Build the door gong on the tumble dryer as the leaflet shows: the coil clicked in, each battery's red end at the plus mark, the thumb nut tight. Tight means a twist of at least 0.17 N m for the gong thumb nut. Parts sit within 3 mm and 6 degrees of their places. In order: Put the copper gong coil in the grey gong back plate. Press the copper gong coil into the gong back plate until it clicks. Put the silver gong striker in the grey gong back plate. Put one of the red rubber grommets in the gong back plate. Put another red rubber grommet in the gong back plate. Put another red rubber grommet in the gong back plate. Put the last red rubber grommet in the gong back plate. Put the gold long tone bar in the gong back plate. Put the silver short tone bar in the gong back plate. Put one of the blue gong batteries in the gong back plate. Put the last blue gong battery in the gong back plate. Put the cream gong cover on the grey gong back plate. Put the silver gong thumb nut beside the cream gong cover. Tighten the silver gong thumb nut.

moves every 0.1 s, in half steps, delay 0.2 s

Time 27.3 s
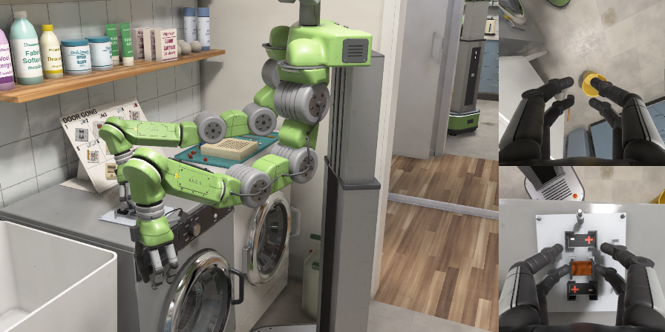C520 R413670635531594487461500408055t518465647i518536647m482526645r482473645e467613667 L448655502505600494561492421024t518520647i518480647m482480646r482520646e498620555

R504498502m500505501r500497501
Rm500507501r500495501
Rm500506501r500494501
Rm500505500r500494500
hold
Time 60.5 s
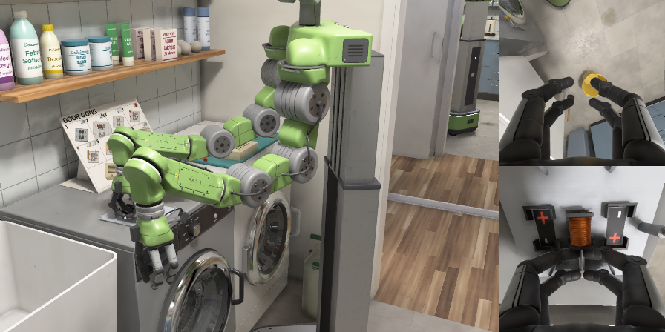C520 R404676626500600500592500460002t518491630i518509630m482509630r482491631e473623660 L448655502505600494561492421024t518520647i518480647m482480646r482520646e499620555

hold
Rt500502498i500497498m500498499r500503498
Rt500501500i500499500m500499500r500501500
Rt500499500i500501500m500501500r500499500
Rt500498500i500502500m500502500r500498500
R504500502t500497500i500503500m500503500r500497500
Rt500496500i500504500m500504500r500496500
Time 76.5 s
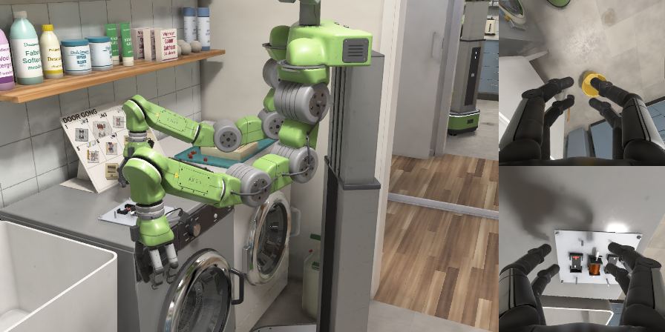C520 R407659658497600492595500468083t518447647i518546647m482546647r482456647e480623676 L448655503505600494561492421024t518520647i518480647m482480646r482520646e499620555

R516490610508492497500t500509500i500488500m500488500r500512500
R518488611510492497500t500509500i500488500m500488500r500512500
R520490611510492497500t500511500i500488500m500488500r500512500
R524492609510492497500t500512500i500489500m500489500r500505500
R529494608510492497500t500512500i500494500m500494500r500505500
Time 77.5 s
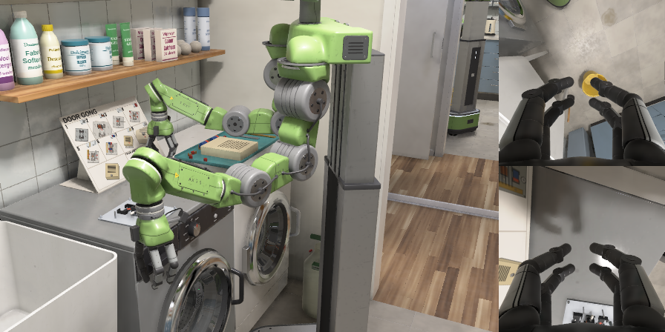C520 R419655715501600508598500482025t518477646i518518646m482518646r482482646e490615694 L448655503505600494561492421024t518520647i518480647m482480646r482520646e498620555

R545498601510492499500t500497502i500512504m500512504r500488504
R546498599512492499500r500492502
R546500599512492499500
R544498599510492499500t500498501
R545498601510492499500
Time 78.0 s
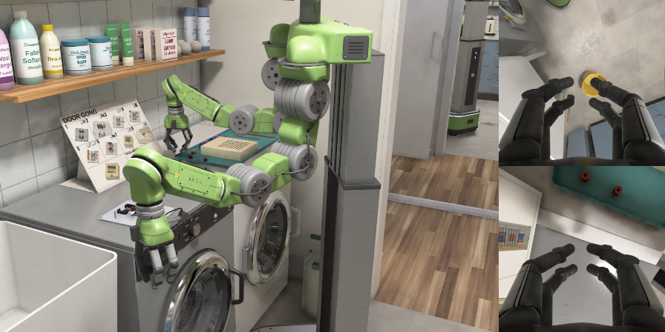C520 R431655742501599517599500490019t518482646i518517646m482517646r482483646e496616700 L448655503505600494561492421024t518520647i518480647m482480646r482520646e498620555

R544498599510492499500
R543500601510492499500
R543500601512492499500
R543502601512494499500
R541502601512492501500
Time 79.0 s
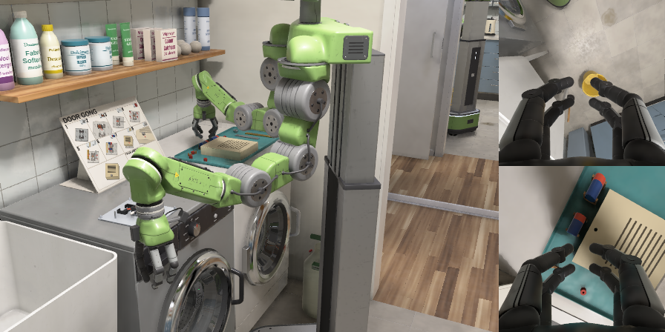C520 R452656797499594533600500505023t518481647i518519646m482519646r482481646e500617718 L448655503505600494561492421024t518520647i518480647m482480646r482520646e498620555

R531508602512492501500
R531510602512492503500
R529510602512492503500
R530508600510492503500
R527506589510492503500
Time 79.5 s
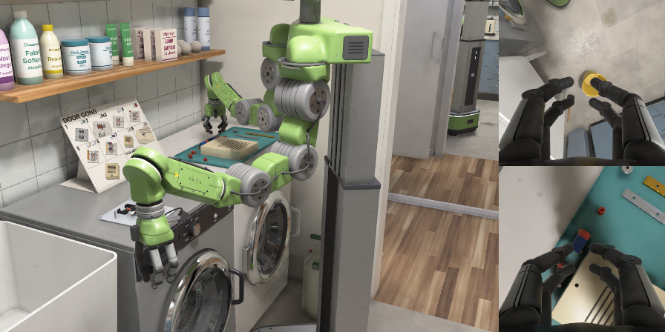C520 R461659825496591541599499512023t518481647i518519646m482519646r482481646e501616732 L448655503505600494561492421024t518520647i518480647m482480646r482520646e498620555

R524506579510494503500
R519504566510494503500
R516502556508496503500
R513504546506496503500
R508506535
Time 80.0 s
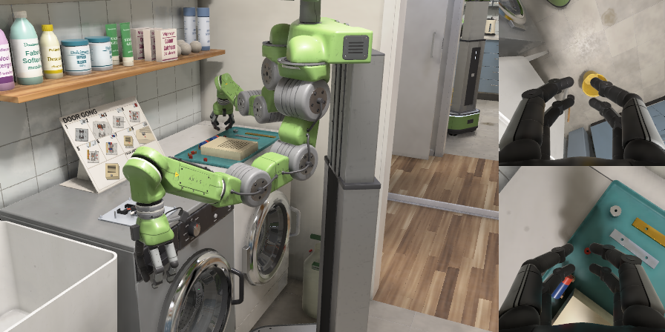C520 R467661847492588546598500518023t518481647i518519646m482519646r482481646e502611746 L448654503505600494561492421024t518520647i518480647m482480646r482520646e498620555

R506514519504498500500
R503520506
R502514500
hold
hold
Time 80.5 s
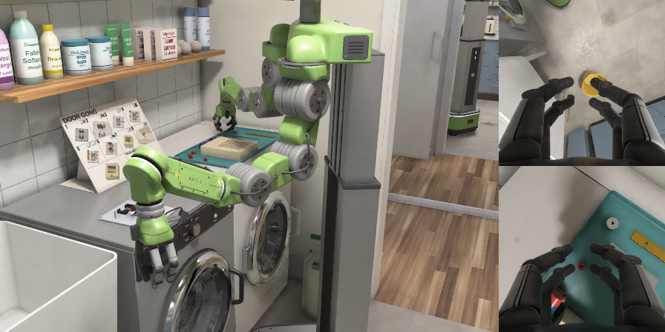C520 R469665854491587548598499520023t518481647i518519646m482519646r482481646e502608752 L448654503505600494561492421024t518520647i518480647m482480646r482520646e498620555

hold
R500498498
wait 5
R502496496
hold
R500498496
hold
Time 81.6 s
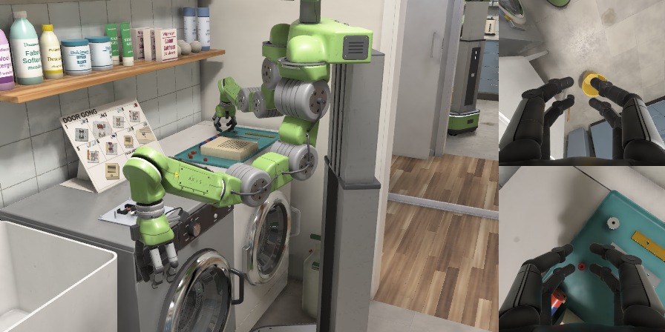C520 R469665854491587549598500519023t518481647i518519646m482519646r482481646e502609752 L448654503505600494561492421024t518520647i518480647m482480646r482520646e498620555

hold
R502516496
R502534496500500502500
R502538496
R502530498
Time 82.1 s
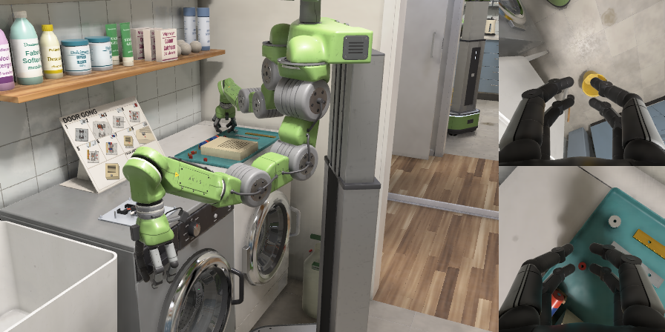C520 R469668854491587548598500520023t518481647i518519646m482519646r482481646e502609751 L448655503505600494561492421024t518520647i518480646m482480646r482520646e498620555

R502516498502500500500
R502504498
hold
hold
R502500498t500503500i500498500m500498500r500502500
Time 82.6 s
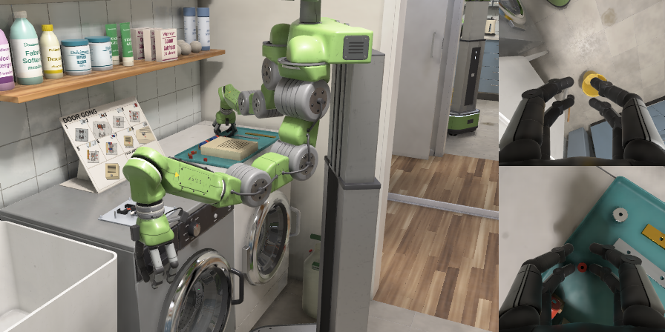C520 R469673854490586549598500520023t518481647i518519646m482519646r482481646e502612751 L448655503505600494561492421024t518520647i518480647m482480646r482520646e498620555

Rt500505500i500496500m500496500r500504500
hold
Rt500504500i500496500m500496500r500505500
Ri500497500m500496500r500505500
Rt500503499i500496499m500496499r500505499
Rt500507498i500490497m500491497r500511496
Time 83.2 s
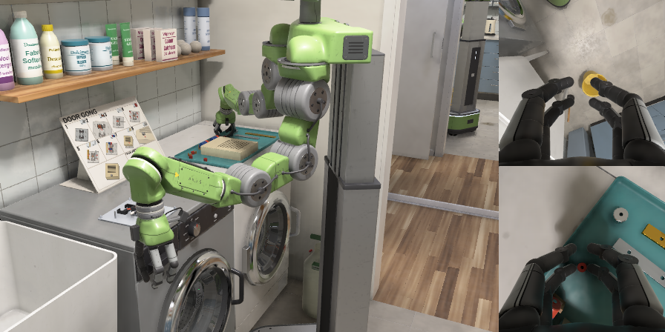C520 R468673853490587549598500520013t518486647i518515646m482515646r482483647e502612751 L448655503505600494561492421024t518520647i518480647m482480646r482520646e498620555

Rt500510496i500486494m500486494r500516493
hold
R502498500t500495502i500506503m500501501r500502501
hold
Rm500502502
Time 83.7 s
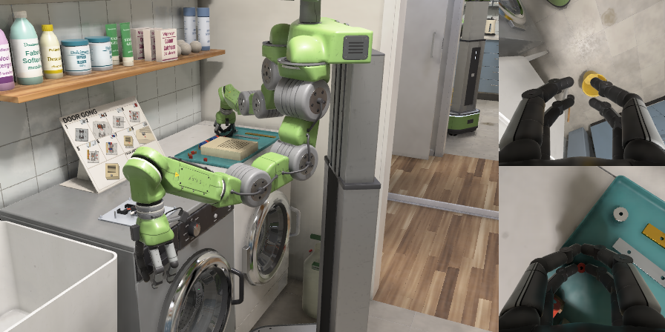C520 R468673853490587549598500519000t518493644i518506643m482512645r482486646e503612751 L448655503505600494561492421024t518520647i518480646m482480646r482520646e498620555

Rm500500501
R502496498t500499500r500502500
R502482498m500499500
R502462500
R500440496m500498499
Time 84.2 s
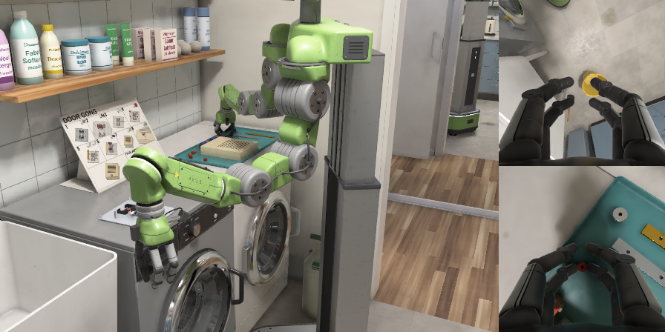C520 R469672853490587549598500519009t518487646i518512647m482515648r482486647e503612751 L448655503505600494561492421024t518520647i518480647m482480646r482520646e498620555

R498436484m500497499r500503499
R488454459500498500500
R479476435500496500500m500497499
R469490412498494500500
R465492398498494500500m500496499
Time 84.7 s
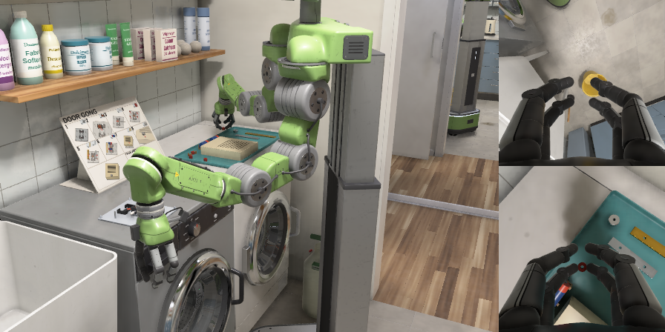C520 R467660848490586549598500520009t518487646i518513647m482515647r482486647e503611747 L448654503505600494561492421024t518520647i518480647m482480646r482520646e498620555

R463492391500494500500r500503498
R463494391500494500500m500496498
R463494393498494500500r500504498
R461496393498494500500m500496498
R459496393498494500500
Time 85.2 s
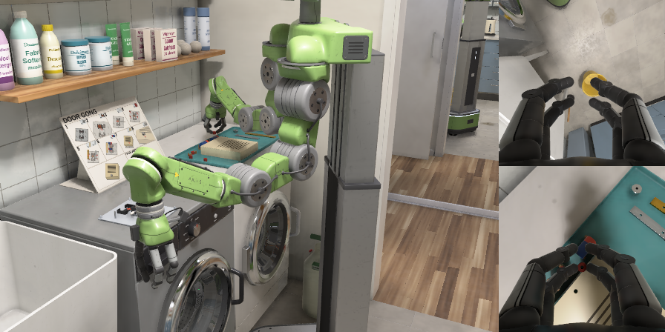C520 R457658821487586549597500526009t518487646i518513647m482514647r482486647e504622728 L448655503505600494561492421024t518520647i518480647m482480646r482520646e498620555

R459498393498494500500
R459498393498494500500m500496499
R457500393498494500500
R457500395498494500500r500505499
R457500395498494500500
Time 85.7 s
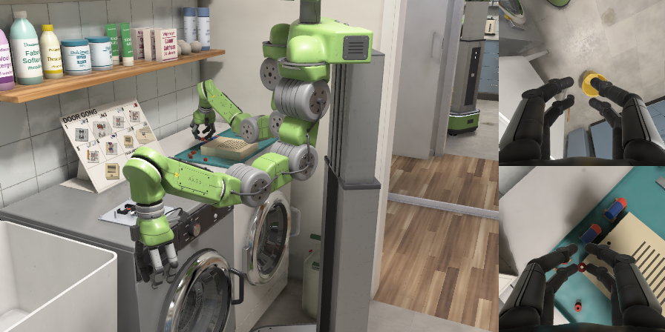C520 R446657792484586548595500531009t518487646i518513647m482514647r482486647e506627711 L448655503505600494561492421024t518520647i518480647m482480646r482520646e498620555

R459500395498494500500
R459500395498494500500m500495498r500505498
R459502395498494500500
R459502393498494500500
R459500393498492500500
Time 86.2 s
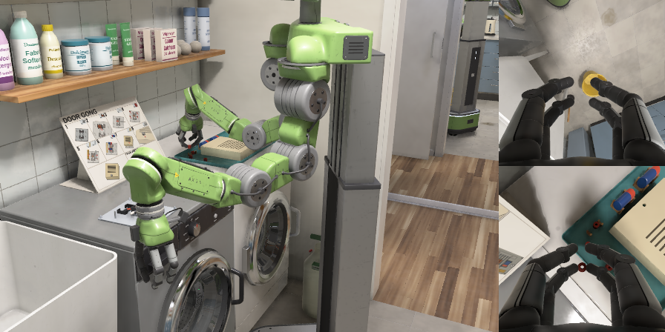C520 R435657764482586547593500536009t518487646i518513647m482514647r482487647e508629699 L448655503505600494561492421024t518520647i518480647m482480646r482520646e498620555

R459500395500492500500r500505498
R463502393500492500500
R465500394498492500500m500495499
R467498394498492500500
R467500394498492500500
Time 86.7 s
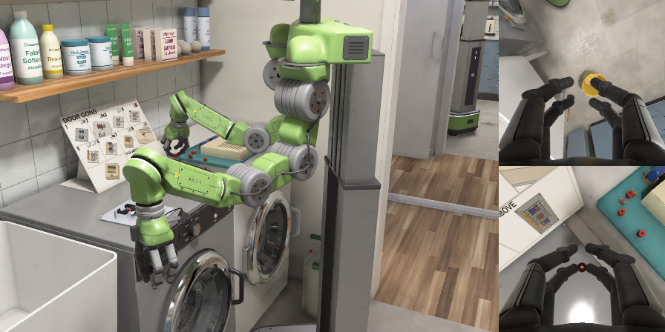C520 R425657738479586546591500541009t518487646i518513647m482514647r482487647e508629692 L448655503505600494561492421024t518520647i518480647m482480646r482520646e498620555

R469500394498494500500m500494498r500506498
R469500394498494502500
R471500392498494502500
R471500392498494500500
R471500394498494500500
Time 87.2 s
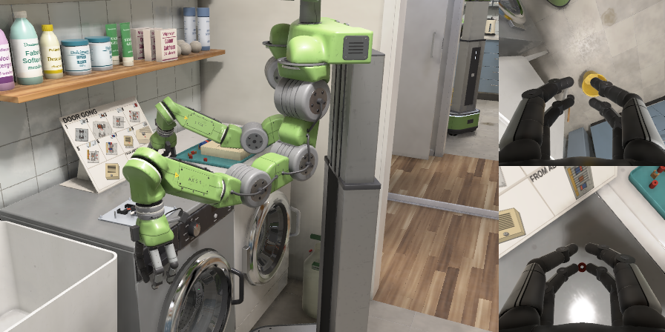C520 R415657707476586545588500547009t518487646i518513647m482514647r482487647e503628686 L448655503505600494561492421024t518520647i518480647m482480646r482520646e498620555

R471500394498494500500
R469500394498494500500
R469500394498492502500
R469504396498492502500m500494497
R469504396498494502500
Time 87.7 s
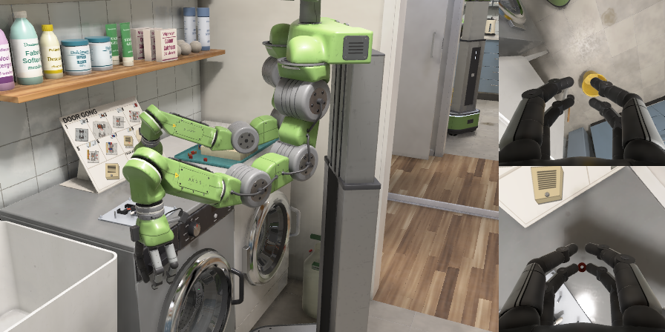C520 R406657677474586543586499552009t518487646i518513647m482514647r482487647e494624676 L448655502505600494561492421024t518520647i518480647m482480646r482520646e498620555

R467504398498494500500m500494497
R467504400498492500500
R468504408
R473504419498494502500m500494498
R475502431498494502500
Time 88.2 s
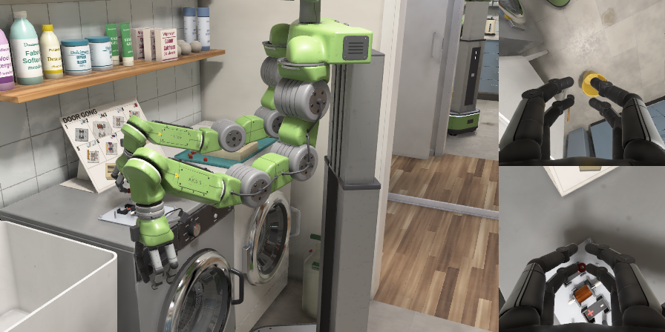C520 R397659649472586542583499556009t518487646i518513647m482513646r482487647e482619662 L448655502505600494561492421024t518520647i518480647m482480646r482520646e498620555

R480502442r500507498e474468465 Le498502498
R485504454498496502500
R488508466498496502500m500493499
R492516483
R497520494
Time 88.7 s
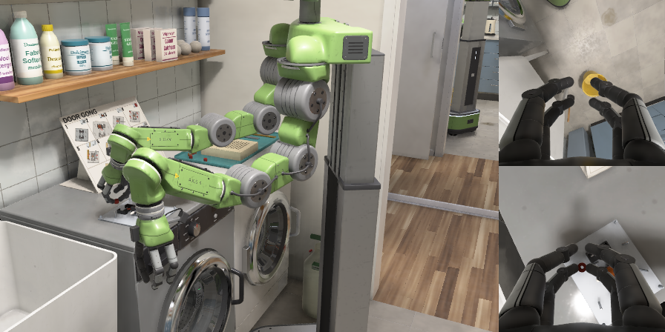C520 R392660633471586541581499559009t518487646i518513647m482513646r482487647e474611651 L448655502505600494561492421024t518520647i518480646m482480646r482520646e499620555

R502516500
Rr500507497
hold
Rm500493497
hold
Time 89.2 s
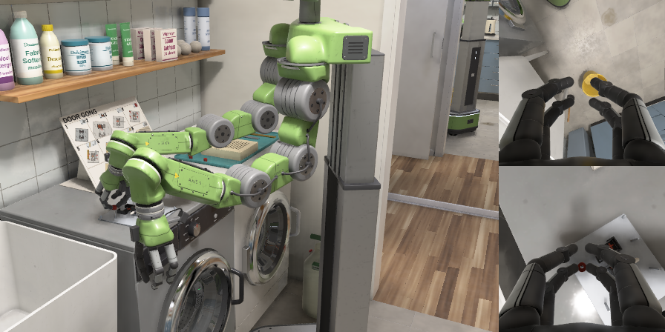C520 R390664630470586540580500560009t518487646i518513647m482513647r482487647e473611649 L448655502505600494561492421024t518520647i518480647m482480646r482520646e498620555

hold
hold
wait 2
R503498506
hold
Rm500493497
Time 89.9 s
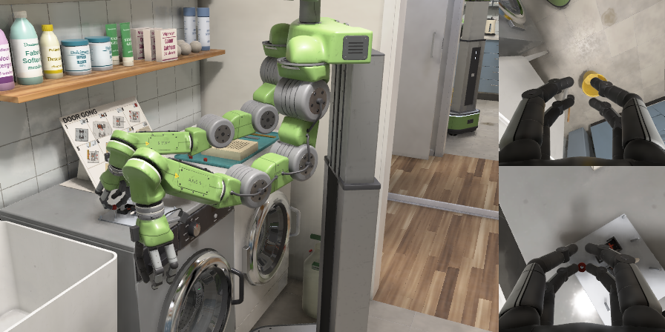C520 R390664630470587540580500560009t518487646i518513647m482513647r482487647e473611649 L448655502505600494561492421024t518520647i518480647m482480646r482520646e498620555

hold
hold
R502502500m500494497
R502508500
R504510500r500508497
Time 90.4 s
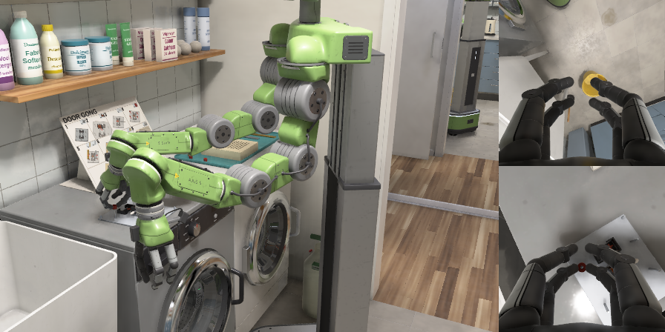C520 R390664630470587540580500560009t518487646i518513647m482513647r482487647e473611649 L448655502505600494561492421024t518520647i518480647m482480646r482520646e498620555

R504512502
R502518502
R502522504
R502522502
R504520502m500493498
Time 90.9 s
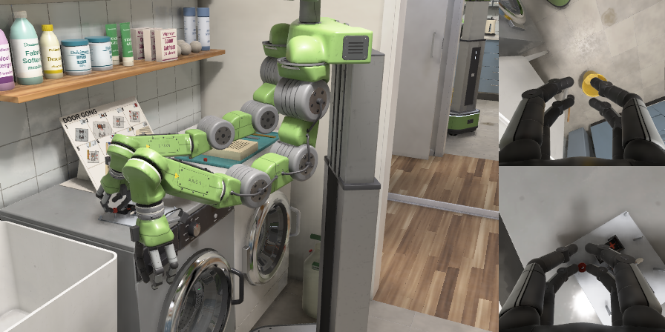C520 R390668630470587540580500560009t518487646i518513647m482513646r482487647e473613649 L448655502505600494561492421024t518520647i518480647m482480646r482520646e498620555

R504510502
hold
hold
Rt500497500i500504500m500496498r500504497
Rt500494500i500506500m500499498r500501498
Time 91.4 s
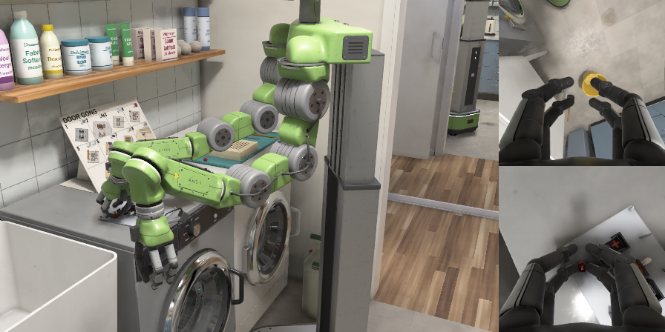C520 R390672630470587540580500559009t518487646i518513647m482514646r482487647e473614649 L448655502505600494561492421024t518520647i518480647m482480646r482520646e498620555

Rm500500498r500500498
Rm500501498r500500498
Rm500501499r500499499
Rm500502500r500499500
Rm500503501r500498501
